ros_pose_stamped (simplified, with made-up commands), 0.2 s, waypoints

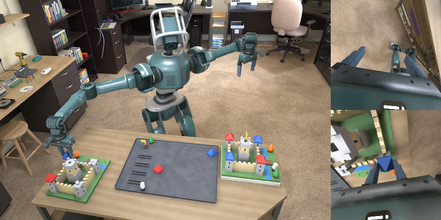R 188 -764 118, 0 -1 -100, -74 -67 1, 39. L 358 342 315, 0 0 -100, 0 -100 0, 110. Base. Camera 1262 -794 1006, -71 42 -57, 54 84 -5
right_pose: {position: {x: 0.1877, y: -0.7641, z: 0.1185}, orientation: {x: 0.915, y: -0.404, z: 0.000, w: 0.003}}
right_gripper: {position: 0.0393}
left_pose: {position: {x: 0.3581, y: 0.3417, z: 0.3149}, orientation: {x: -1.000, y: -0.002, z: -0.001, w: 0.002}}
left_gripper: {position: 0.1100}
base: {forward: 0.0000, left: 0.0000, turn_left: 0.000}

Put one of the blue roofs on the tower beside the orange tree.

right_pose: {position: {x: 0.1872, y: -0.7638, z: 0.1237}, orientation: {x: 0.915, y: -0.404, z: -0.001, w: -0.001}}
right_gripper: {position: 0.0278}
left_pose: {position: {x: 0.3580, y: 0.3417, z: 0.3152}, orientation: {x: -1.000, y: 0.000, z: 0.000, w: -0.001}}
base: {forward: 0.0003, left: -0.0003, turn_left: 0.000}
